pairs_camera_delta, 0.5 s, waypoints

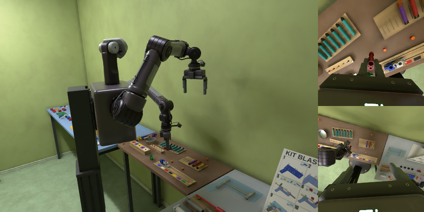R 200 -81 1260, 5 97 26, 82 11 -57, 110. L 57 271 1504, 7 95 29, 4 29 -96, 19. Base. Camera 741, -5 -97 -26

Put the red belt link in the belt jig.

R: position x=+0 y=-1 z=+0 rotation rx=+0.1 ry=+0.0 rz=+0.0 | L: position x=+8 y=+26 z=-121 rotation rx=+2.1 ry=+44.0 rz=+15.8 grip=-8
